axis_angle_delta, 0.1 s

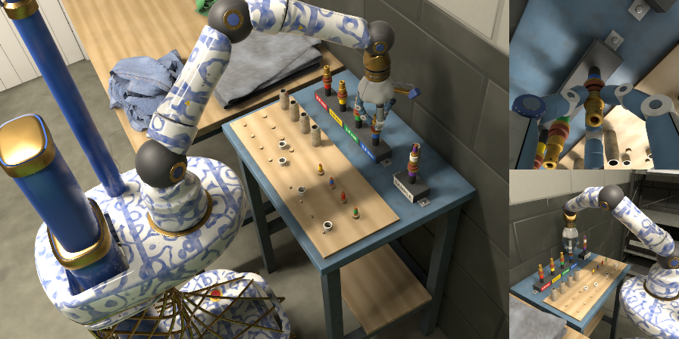R 597 -28 104, 0 0 -100, -99 -12 0, 14, tips 0 -15 147, 13 8 146, -13 7 147. Base. Camera 1 -877 1101, 19 65 -74, 89 -43 -14

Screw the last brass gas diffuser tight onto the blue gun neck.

position: 0.0 0.0 0.1; rotation: 0.00 0.00 -1.00 24.5; gripper: 0.0; thumb: 0.0 1.2 -0.5; index: -1.4 -0.7 -0.8; middle: 1.4 -1.0 -0.9
base: 0.0 0.0 0.0
